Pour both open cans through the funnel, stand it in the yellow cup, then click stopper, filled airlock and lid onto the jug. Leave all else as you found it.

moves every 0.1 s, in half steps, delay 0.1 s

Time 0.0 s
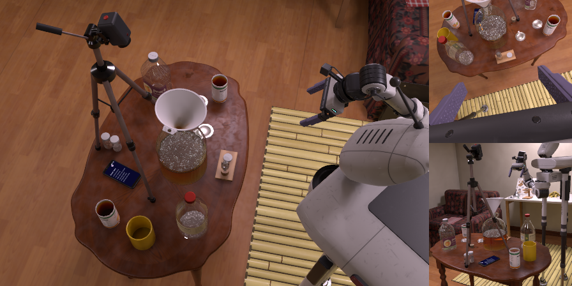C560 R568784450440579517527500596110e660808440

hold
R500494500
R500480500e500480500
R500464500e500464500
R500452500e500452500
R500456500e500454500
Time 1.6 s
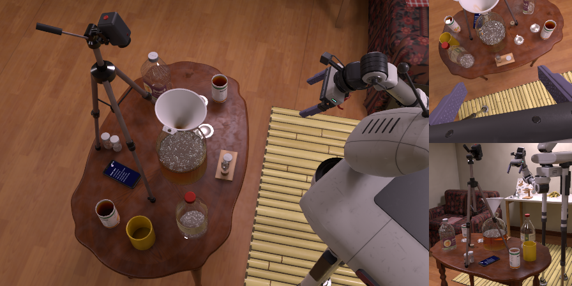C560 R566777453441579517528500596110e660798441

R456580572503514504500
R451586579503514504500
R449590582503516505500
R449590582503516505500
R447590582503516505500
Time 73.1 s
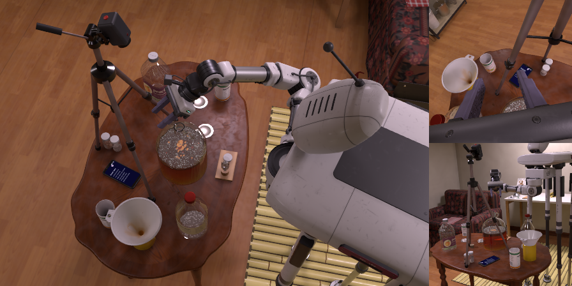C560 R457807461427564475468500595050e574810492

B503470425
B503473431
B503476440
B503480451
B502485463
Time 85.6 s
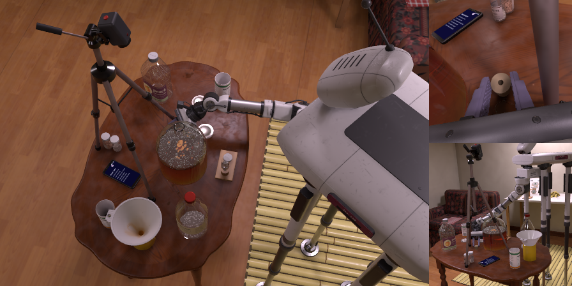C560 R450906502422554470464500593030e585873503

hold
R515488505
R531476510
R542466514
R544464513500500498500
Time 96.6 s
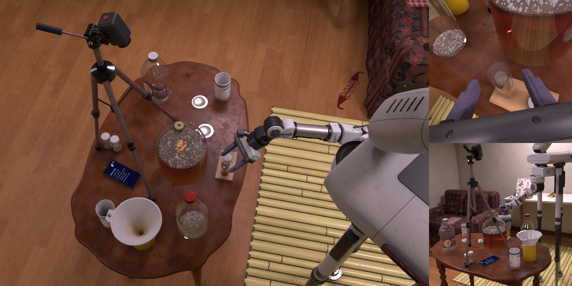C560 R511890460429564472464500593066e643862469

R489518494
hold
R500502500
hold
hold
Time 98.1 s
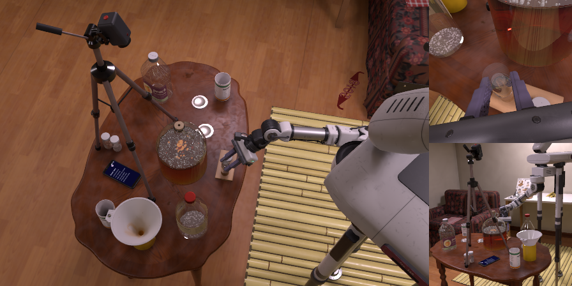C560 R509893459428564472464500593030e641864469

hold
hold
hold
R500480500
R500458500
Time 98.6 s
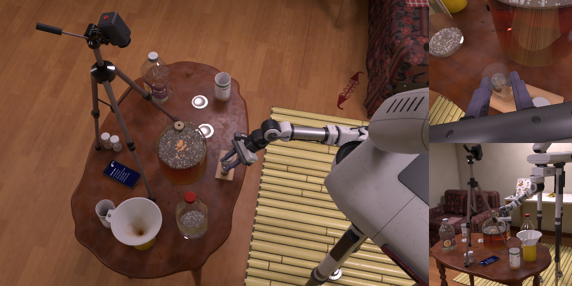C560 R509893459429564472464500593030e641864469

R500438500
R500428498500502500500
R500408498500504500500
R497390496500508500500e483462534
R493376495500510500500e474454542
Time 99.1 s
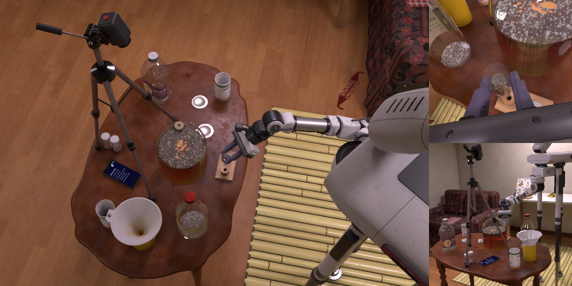C560 R509874459428564474466500594030e640858474

R487368497500514500500
R476366501500516500500
R462370506500518500500
R444378514500518502500
R429384523500520502500
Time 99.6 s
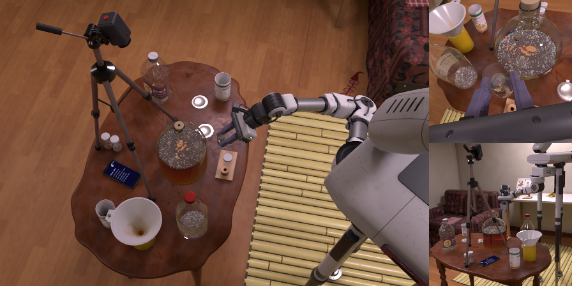C560 R503842459426565484478500598030e629842487

R412396530500518502500
R401408533500518502500
R392424532500516502500
R392438530500514502500
R407468525500512502500
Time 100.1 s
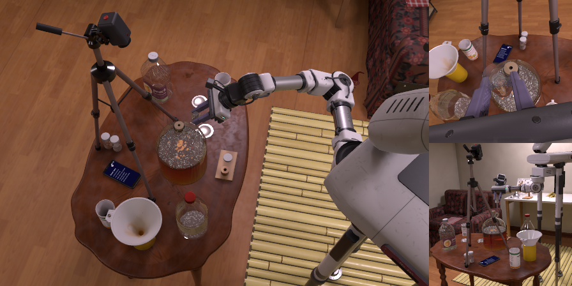C560 R480818466424565494493500600030e605820496

R428496519500510502500
R460520512
R485528507
R500522502
R502510500
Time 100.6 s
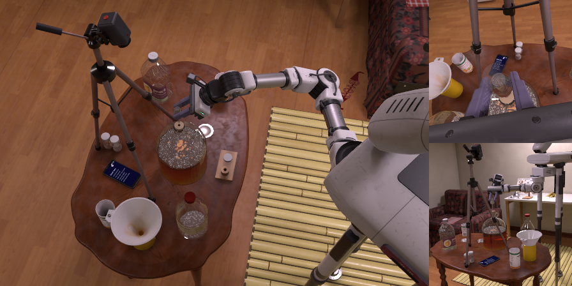C560 R468819470423564498498500600030e592816496

hold
hold
hold
R498502502494500499500
R497504505485500499500
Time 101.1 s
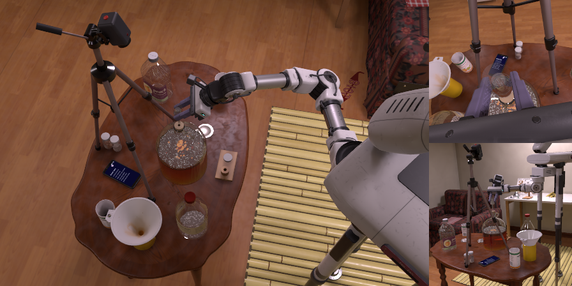C560 R468820469423564498498500600030e593817496

R498506509475500499500
R498506513473500499500
R500508512475500499500
R500510508482500500500
R501510504
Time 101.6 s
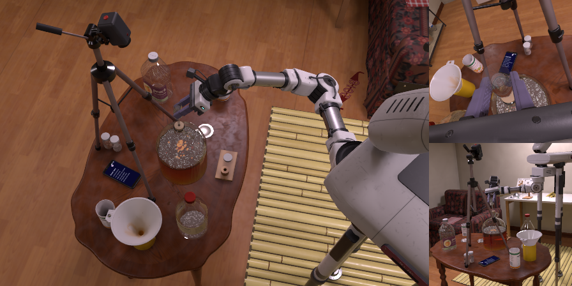C560 R468821472424563486498520598030e593822495

R500510502
hold
R500506500500500498500
hold
hold
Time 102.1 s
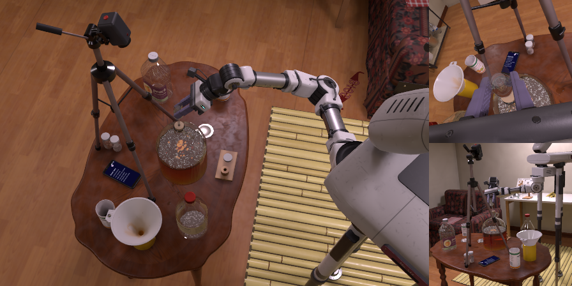C560 R468822472423562484498523597030e593825495

hold
R498504502
R499504504
R499504506
R499502506
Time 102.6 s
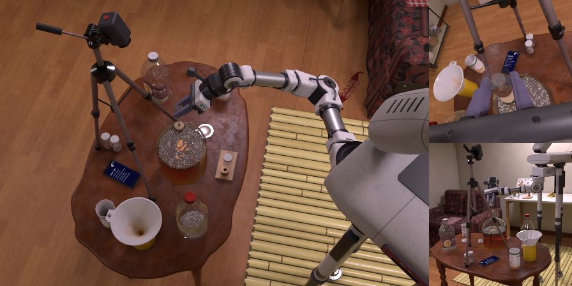C560 R468822473423562483498523597030e593825495

R500502508
R500502508504500499500
R500502500516502501500
R500502492529502500500
R501504484535500501500
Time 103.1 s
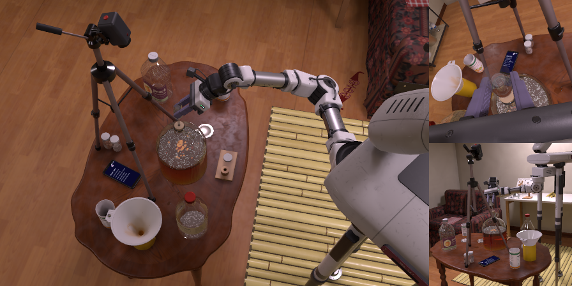C560 R468822472423563487498518598030e593824495

R502506481533500499500
R502506487522500499500
R501506494
hold
hold
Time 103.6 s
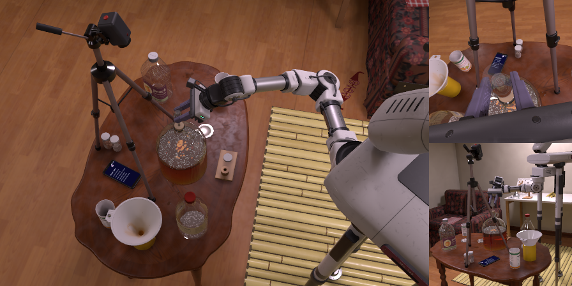C560 R468823469423564499498500600030e593819496

hold
R502510500
R500520500
R498528498
R496526499
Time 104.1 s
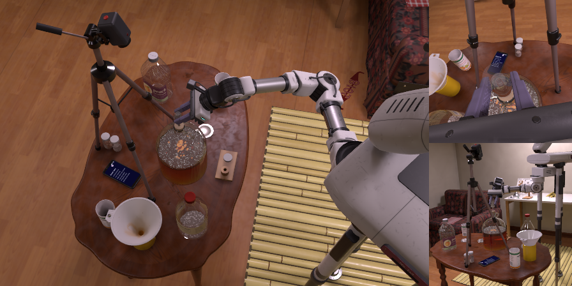C560 R468826469423564498498500600030e593820496

R498518498
hold
hold
R498518498501500496522
hold
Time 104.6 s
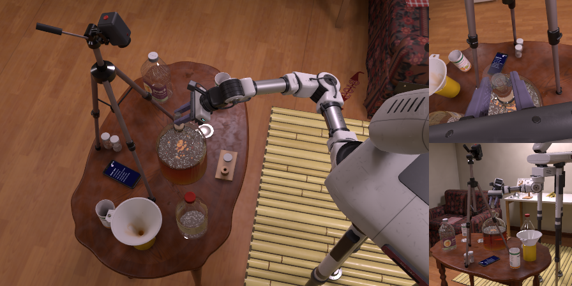C560 R467826469422563498498500600030e594821496

hold
R498504500500500500500
hold
hold
hold
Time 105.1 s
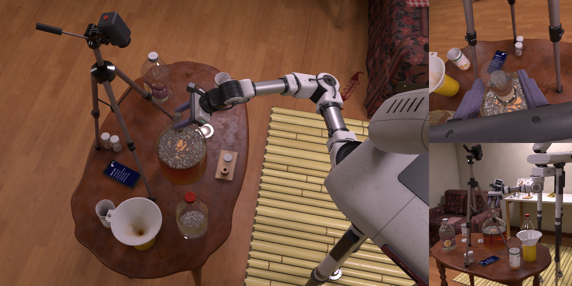C560 R467829469423564498498500600052e593822495

hold
R515490501
R533480501
R549474502500498500500
R560482504500494500500
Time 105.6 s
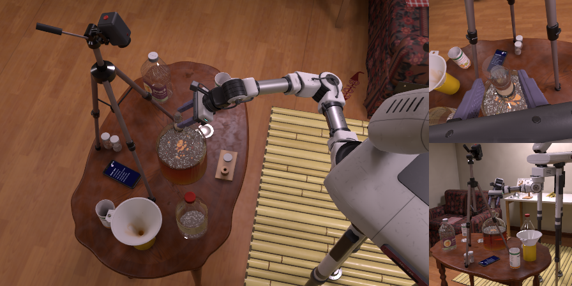C560 R471826469423564498498500600052e596821496

R567520509500486500500
R570564514500478500500
R571594520500476498500
R572602522500476498500
R574604522500474500500
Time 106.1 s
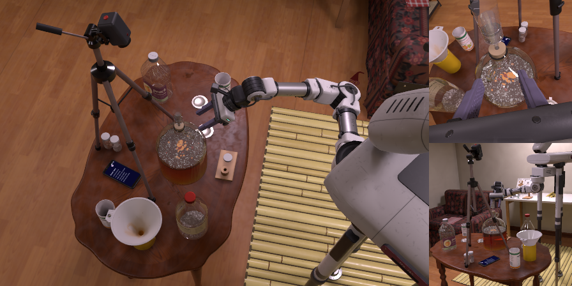C560 R488838472425564488483500599052e614831494

R574606522498470500500
R571610518500464498500e561580451
R564614513500460498500
R555620507500460500500
R548622506500460500500
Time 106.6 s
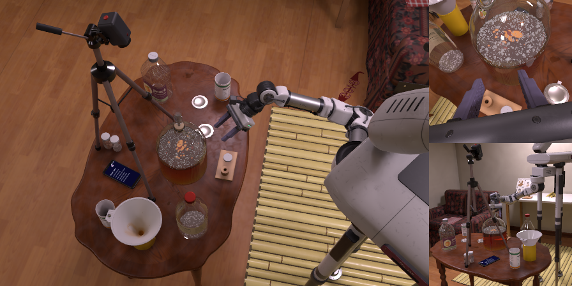C560 R506865476431564466456500590052e631851482

R540614504502466498500
R531600502502472498500
R520576500502480498500
R514554499500488500500
R506528501
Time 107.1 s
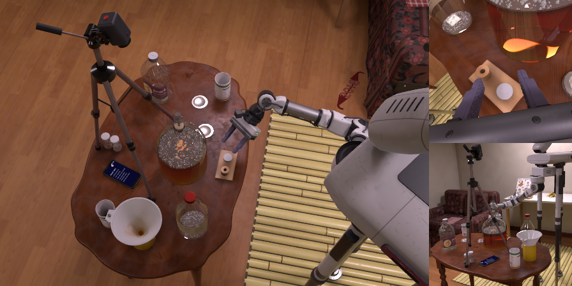C560 R514889477442564450435500576052e633861475

R502510502
hold
R500500500
hold
R500512498
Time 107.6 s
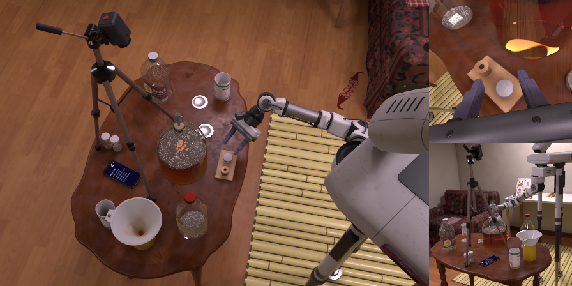C560 R514892477442564450434500576052e633863474

R500530498
R497548495
R494552493
R492548491e489522486
R493538495502500500500e489518488
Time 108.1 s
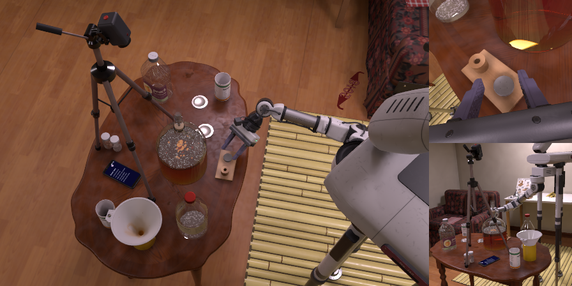C560 R513901475442564449434500576052e632866472

R495526495
hold
hold
hold
hold
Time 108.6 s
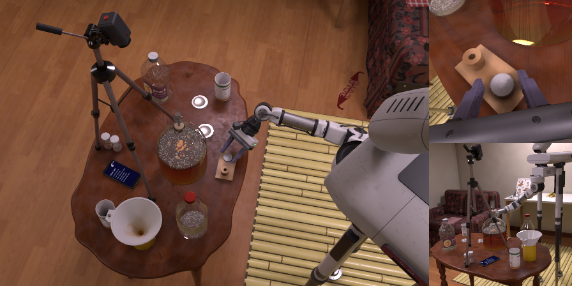C560 R513905475442564450434500576052e631868470

hold
R500500500500500500460
R500500500500500500460
R500500500500500500460
hold
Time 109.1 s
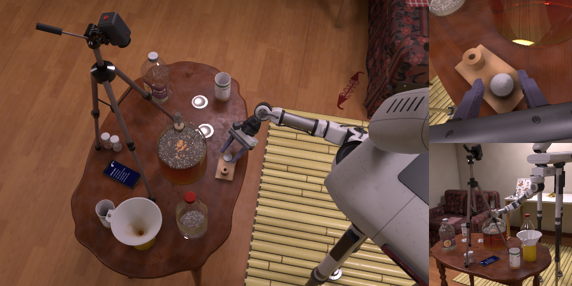C560 R513905475442564450434500576049e631868470

R500500500500500500460
R500500500500500500490
R500500500500500500490
R500500500500500500490
hold
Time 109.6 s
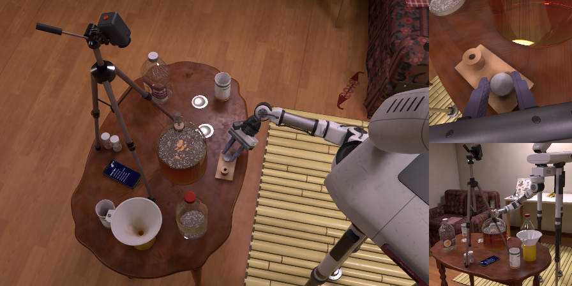C560 R513905475442564450434500576035e631868470

hold
hold
hold
R500480500
R500456500
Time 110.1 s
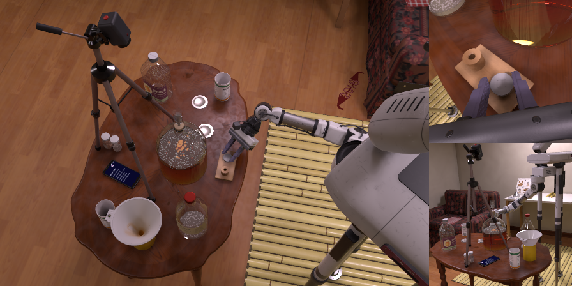C560 R513905475442564450434500576035e631868470

R498430500500502500500
R496412501500506500500
R490388502498512500500
R486372503498518500500
R482362502500524500500
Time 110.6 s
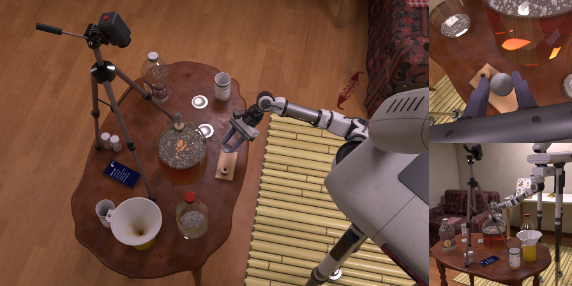C560 R511884475439564453439500579035e632861475

R480360502500526502500e499446533
R479360498500526502500
R474362495498526502500
R468364492498528500500
R461366488498526500500
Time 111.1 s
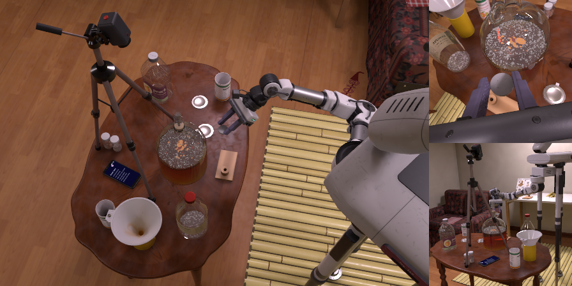C560 R506849475430564468458500591035e632846484

R450370486500526500500
R440376484500526502500
R423386485500526502500
R411396486500524502500
R395414487500524502500
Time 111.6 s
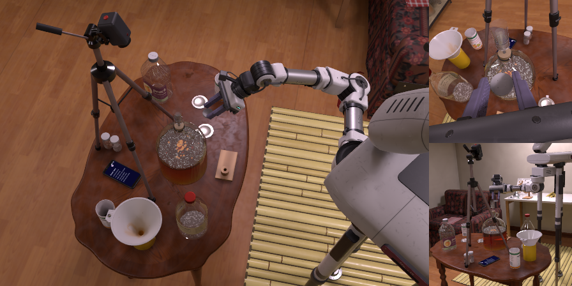C560 R491818471425565484479500598035e619821494

R389436486500524502500
R402474490500522502500
R426504497500518500500
R460526502
R486532503500504500500
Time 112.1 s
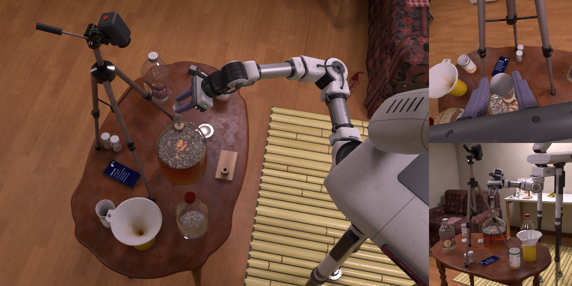C560 R468809469424565497497501600035e594802495

R500522502
R502510500
hold
R500502500
hold
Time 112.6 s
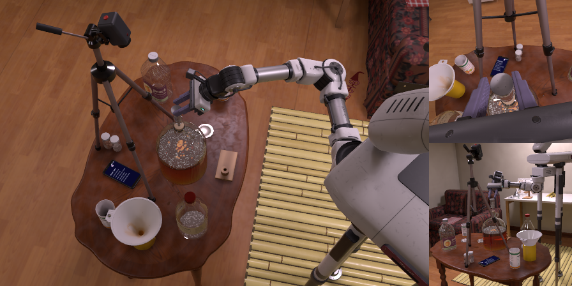C560 R468812469423564498498500600035e594804496

hold
R502508500
R504514497
R504514497
R502506500
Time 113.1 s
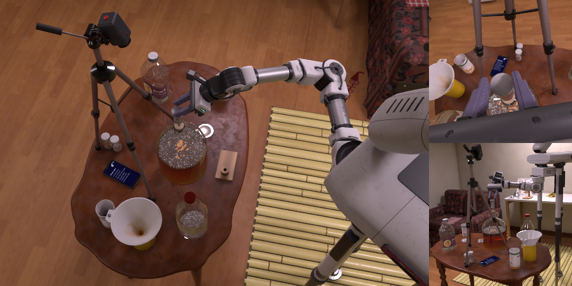C560 R468814469423564498498500600035e595805496

hold
hold
R498498500
R496494501
R496492501
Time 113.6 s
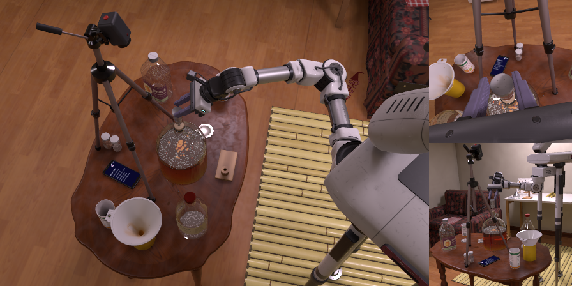C560 R468814469423564498498500600035e595805496

hold
hold
hold
R502506500
R502510500
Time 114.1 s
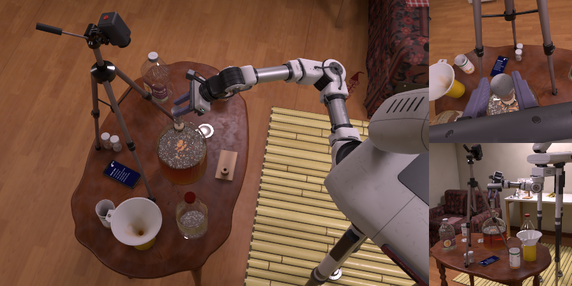C560 R468813469424564498498500600035e594804496

hold
hold
hold
R500502500
R500502500500500500515
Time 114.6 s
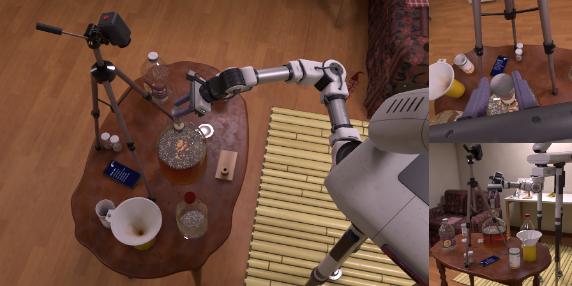C560 R468814469423564498498500600035e595805496

hold
hold
hold
hold
hold
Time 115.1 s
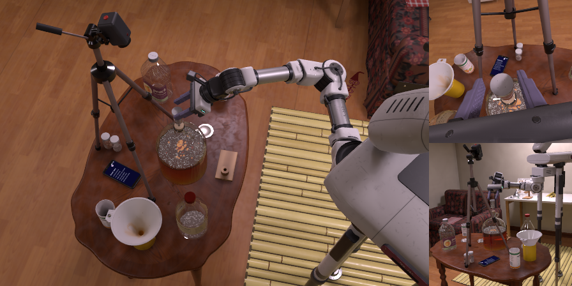C560 R468815469423564498498500600050e595805496

hold
hold
R498496500
R498492500
R498490498
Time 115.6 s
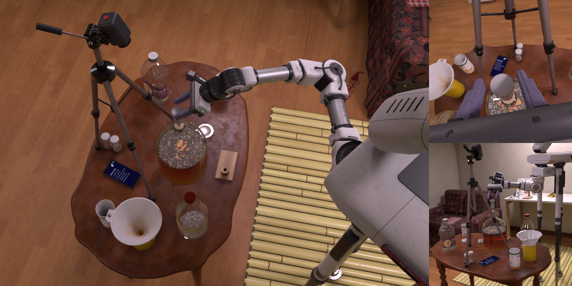C560 R468814469423564498498500600050e595805496

R498490498
hold
hold
R500500500
hold
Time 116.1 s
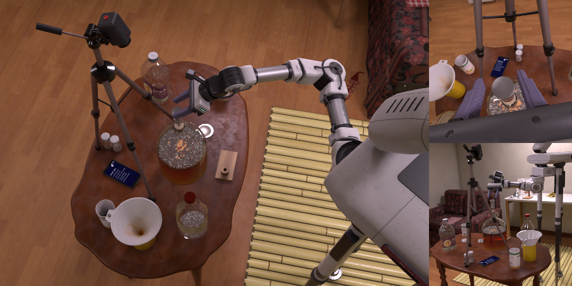C560 R467813469423564498498500600050e594804496

hold
R500500500500500500464
hold
hold
hold
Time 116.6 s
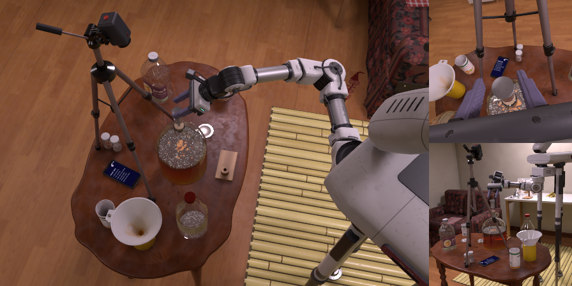C560 R467813469423564498498500600045e594804496

hold
hold
hold
hold
R500502500
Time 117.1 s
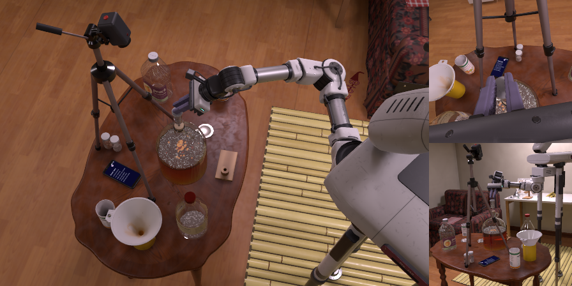C560 R467813469423564498498500600014e594804496

R500510500
R500514500
R500512500
R500508500
hold
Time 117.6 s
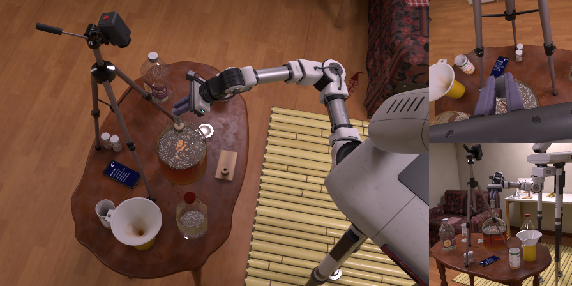C560 R468814469423564498498500600014e594805496

hold
R498512500
R498518500
R498522500
R496524503
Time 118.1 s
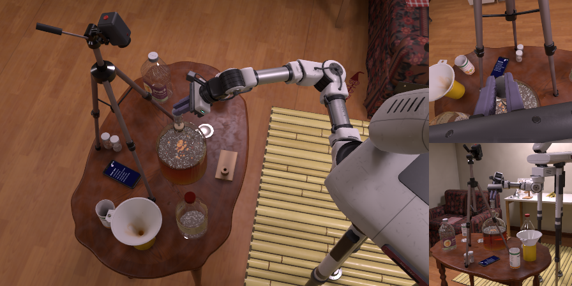C560 R467814469422563498498500600014e595806496

R496524503
hold
hold
R498518502
R498514502
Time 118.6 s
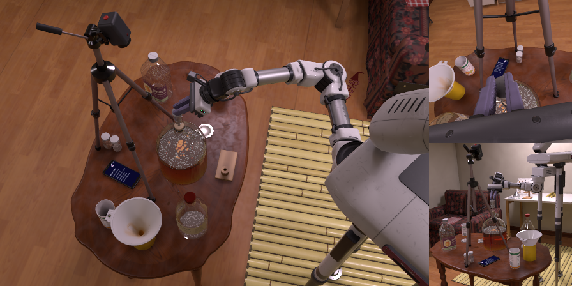C560 R467814469422562498498500600014e595806496

R498508502
R498502502
R498496502
R500490500
R500488500
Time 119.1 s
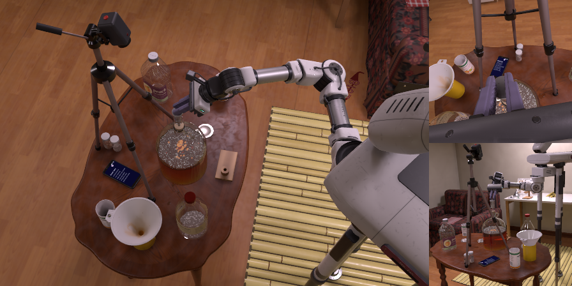C560 R467814469423564498498500600014e594805496

hold
hold
hold
R500500500500500500540
R500500500500500500540
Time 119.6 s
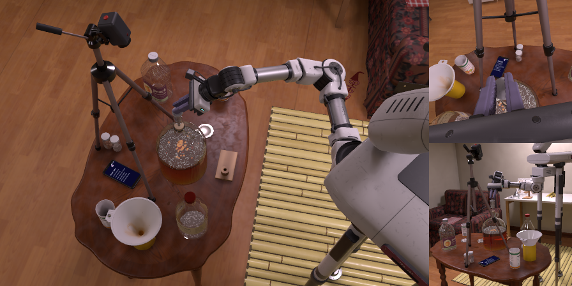C560 R467813469423564498498500600014e594804496

R500500500500500500540
R500500500500500500540
R500500500500500500540
R500500500500500500531
hold
